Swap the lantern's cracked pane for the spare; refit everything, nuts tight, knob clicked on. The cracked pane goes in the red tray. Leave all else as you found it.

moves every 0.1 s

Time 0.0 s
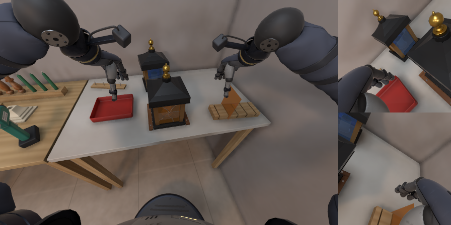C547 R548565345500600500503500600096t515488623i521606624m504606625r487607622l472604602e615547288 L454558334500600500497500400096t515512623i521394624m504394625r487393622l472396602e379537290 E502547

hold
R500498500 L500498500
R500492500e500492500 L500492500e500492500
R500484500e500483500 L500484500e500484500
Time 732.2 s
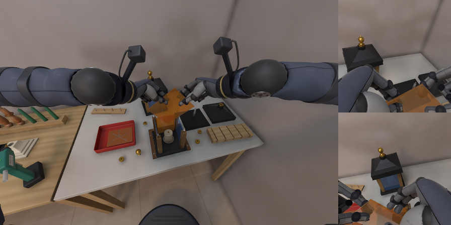C545 R508564329428569499508510599019t515529625i524562626m506564626r490540566l479539559e617529280 L493565330569572509514498401000t515459623i524450625m506447624r490457556l478458551e383531290 E500545

Rt500505500i500493500m500494500
Rt500505500i500493500m500494500
Rt500505499i500493499m500494499
Rt500505500i500493499m500494499
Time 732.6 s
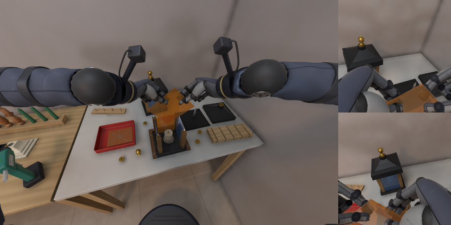C545 R508564329428569499508510599005t515535624i524554626m506557625r490540566l479539559e618529280 L493565330569572509514498401000t515459623i524450625m506447624r490457556l478458551e383531290 E500545

Rt500505500m500494500
Ri500498500
Rt500501499i499498499m500500499
Rt503521491i497489495m500492494r500501498l500501499
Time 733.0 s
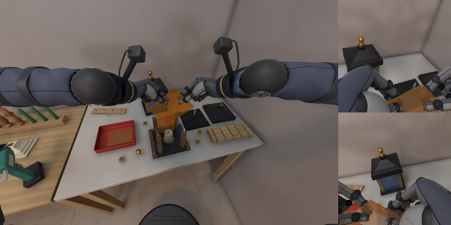C545 R508563330428569499508510599001t515537624i524552626m506554625r490540566l479539559e618529279 L493565329569572509514498401000t515459623i524450625m506447624r490457556l478458551e383531290 E500545

Rt506538478i494480490m499483488r500500497l501500497
Rt508547467i492474485m498477484r500500497
Rr500500497l501500497
Rt508545468r500500497
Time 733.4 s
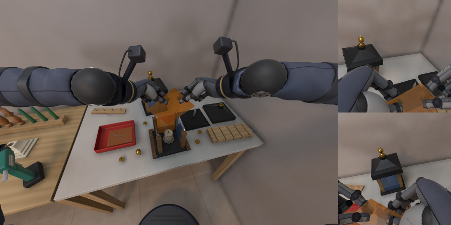C545 R508563330428569499508510599000t515541623i524551625m506553624r490540562l479539556e618529280 L493565329569572509514498401000t515460623i524450626m506448624r490457556l478458551e383531290 E500545

Rr500500497l500500498
Rt508544469r500500497l500500498
Lt508464479i493523487m499518488
Rr500501497l500501498 Lt503486495i498508497m500507497
Lt500501500i500499500m500499500
Lt500502500i500498500m500498500
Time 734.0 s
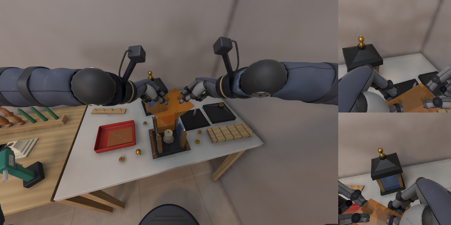C545 R508564329428569499508510599000t515541623i524551625m506553624r490541558l479540553e618529280 L493565329569572509515498401000t515461624i524449626m506447625r490457556l478458551e383531290 E500545

Rr500501499l500501499 Lt500502500i500497500m500497500
Lt500503500i500496500m500496500
Lt501511500i500486500m500489500r500502504l500501501
Rr499501499l500501499 Lt501512500l501502505
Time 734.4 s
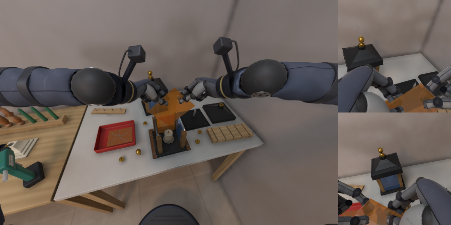C545 R508564329428569499508510599000t515541623i524551625m506553624r490541557l478541552e618529280 L493565330569572509515498401010t515467624i524443626m506441625r490457556l478459551e383531290 E500545

Lt501507500r500502507l500501504
Lt500501501m500497501r500500504l500501503
Lr500500504l500500502
Lt500499500r500500502
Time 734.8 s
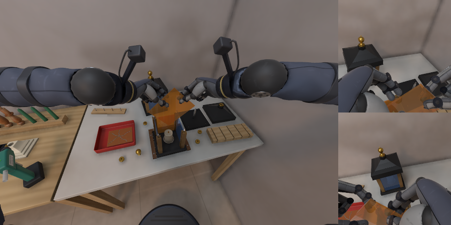C545 R508564329428569499508510599000t515541623i524551625m506553624r490542556l478542551e618529280 L493565330569572509515498401025t515474625i524433626m506434625r490459563l478460556e383531290 E500545

Lr500500502l501500502
Lr500500502
Ll500500502
Lr500501501
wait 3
Ll501501501
L499499499t500504500i500496500m500496500
Ri492473484m498478485r500501499 L492491498t500505500m500495500
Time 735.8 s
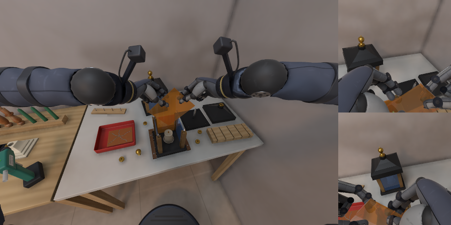C545 R508564329428569499508510599000t515541623i524551625m506553624r490542556l478542551e617529280 L493565329569572509514498401026t515474624i524432626m506433626r490460566l479461560e383531289 E500545

L484483498i500496500
L479481497500501501500
R499499499500500499500 L478486496500504503500
R496500498500498492500 L479502496500514508500
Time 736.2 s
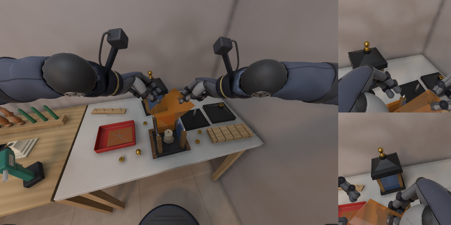C545 R508564329428570499508510599000t514541623i524551625m506553624r490543556l478542551e617529280 L485558328568573507512498401034t515478624i524429626m506429626r490460566l479461560e377531282 E500545

R493502498500495486500 L479519496500524514500
R491503498501493482500 L478530495501530517500
R490502497502493482500e477476512 L478533494504532518500e491513491
R491502496502493482500e475475511 L479534493507532518500e495511493
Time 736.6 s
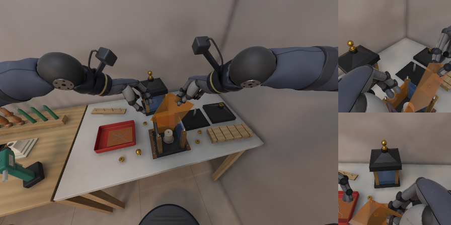C545 R505565328447584494501507600000t514541623i524551625m506553624r490543556l478542551e610521284 L475569325548586486473499404034t515478624i524429626m506429626r490460566l479461560e371537276 E500545

R492502496503493482500 L480534491508533517500
R491503496503493482500 L480534491510533516500
R491503496504494482500 L479535491512533515500
R490503496504494482500 L478535490514532514500
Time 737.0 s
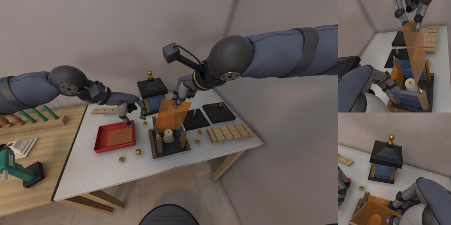C545 R502567326471596494493504600000t514541623i524551625m506553624r490543556l478542551e598512289 L465584321518597483432500427034t515478624i524429626m506429626r490460566l479461560e369543274 E500545

R490503496505493483500 L479534489515531512500
R492505495505494485500 L482529490514527509500
R494508496504495488500e477487504 L486522492511522506500
R496512498503497492500 L492512496506512503500
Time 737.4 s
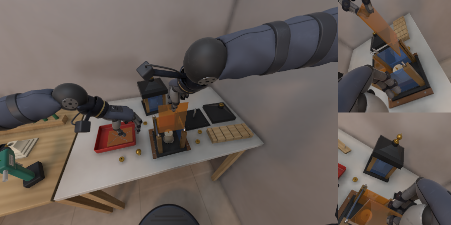C545 R500569325494600499484500599000t514541623i524551625m506553624r490543556l478542551e587505292 L457597318501600499409500459034t515478624i524429626m506429626r490460566l479461560e366548270 E500545

R498515499502498495500 L497504499502504501500
R500518499
R501518500
R501512500
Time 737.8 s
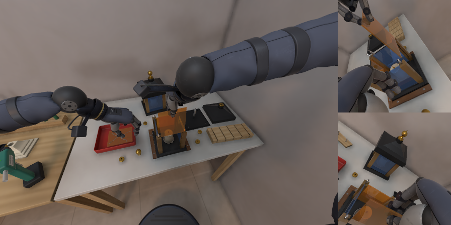C545 R500576325498600501483499598000t514541623i524551625m506553624r490543556l478542551e583506295 L456598318500600501407500462034t515478624i524429626m506429626r490460566l479461560e365549269 E500545

hold
hold
hold
hold
L501500500
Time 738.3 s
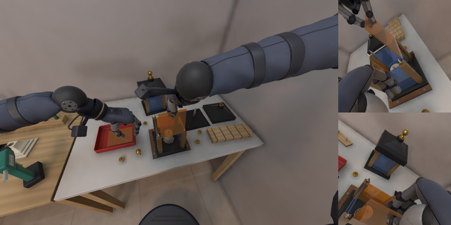C545 R500578325498600501483499598000t514541623i524551625m506553624r490543556l478542551e583507295 L456598318500600500407500462034t515478624i524429626m506429626r490460566l479461560e365549269 E500545

R500499500
hold
hold
hold
R500501500503501502500t509544470m498478486
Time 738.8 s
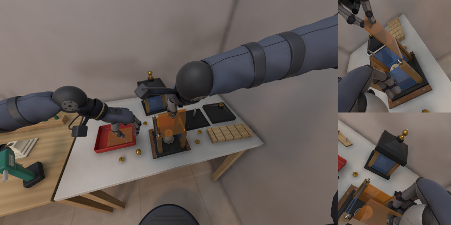C545 R500577325498600501483498599000t514541623i524551625m506553624r490543556l478542551e583507295 L456598318500600500407500462034t515478624i524429626m506429626r490460566l479461560e365549269 E500545

R499501499505502504500
R499501499504501503500
hold
hold
hold
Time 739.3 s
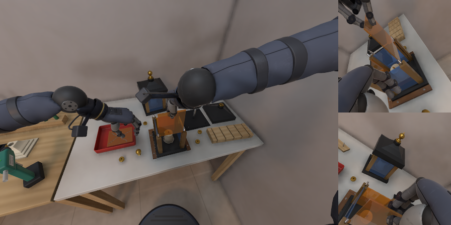C545 R499578325494600506484493599000t515541623i524551625m506553624r490543556l478542551e584507295 L456598318500600500407500462034t515478624i524429626m506429626r490460566l479461560e365549269 E500545

R501501500500499500500
hold
hold
R501500500
hold
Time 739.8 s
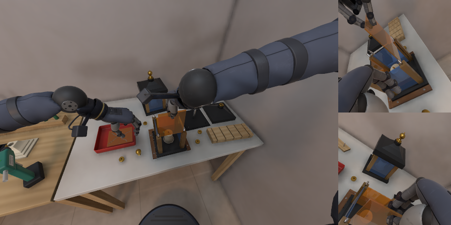C545 R499578325494600506484493598000t515541623i524551625m506553624r490543556l478542551e584508295 L456598318500600500407500462034t515478624i524429626m506429626r490460566l479461560e365549269 E500545

hold
R500501499
R500503499
R500505500
R500504500
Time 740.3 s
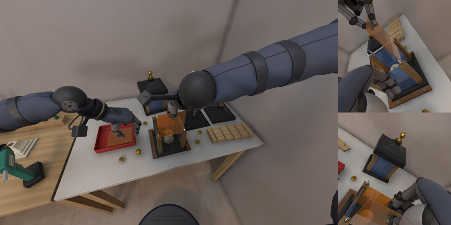C545 R499579325494600506483493598000t515541623i524551625m506553624r490543556l478542551e584508296 L456598318500600500407500462034t515478624i524429626m506429626r490460566l479461560e365549269 E500545

R500503500
hold
hold
hold
R500504500e498499500
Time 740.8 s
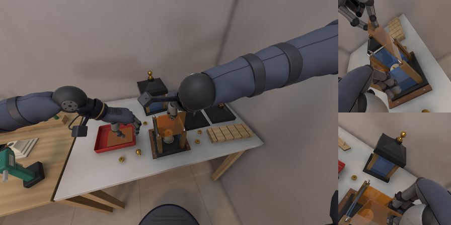C545 R499580325494600506484493598000t515541623i524551625m506553624r490543556l478542551e584509296 L456598318500600500407500462034t515478624i524429626m506429626r490460566l479461560e365549269 E500545

R500511499e497502502
R500518499e496507506 Le500497500
R500524499e495511510
R500527500e493512512
